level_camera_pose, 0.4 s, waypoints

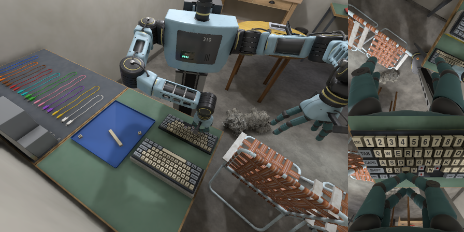R 174 628 459, 13 97 22, -87 0 50, 0, tips 18 -6 131, 19 7 131, -19 6 131, -19 -5 131. L 416 390 286, 0 100 0, -99 0 13, 112, tips 19 66 131, 19 -66 131, -19 -66 131, -19 66 131. Base. Camera 688, 4 77 64, 100 -6 0
R544657365513597522413500550000t500500500i500500500m500500500r500500500 L604597321500600500401500513112t500500500i500500500m500500500r500500500 B500500500

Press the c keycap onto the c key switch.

R544660365513597523413500549000t500507497i500487494m500489495r500512495
